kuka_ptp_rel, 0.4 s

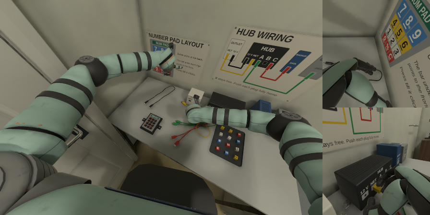R joints 68 34 -89 92 72 -134 -122, 544 -186 91, 74 -6 -67, -5 -100 5, 17, tips 14 19 91, 14 60 92, 5 37 62. L joints 88 33 -81 67 -139 67 -31, 689 52 225, 59 -62 -51, -23 -74 63, 81, tips 13 10 103, 18 -89 104, 3 -89 105. Torso joints 295. Base. Head 11 49. Camera 109 15 616, 59 13 -80, 19 -98 -1

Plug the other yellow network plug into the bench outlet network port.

R: PTP_REL {A1 1.85, A2 1.87, A3 -5.92, A4 4.34, A5 -16.55, A6 16.80, A7 -11.75}
R: GRIP(17.3)
L: PTP_REL {A1 0.00, A2 -0.03, A3 0.00, A4 -0.07, A5 0.02, A6 -0.01, A7 -0.03}
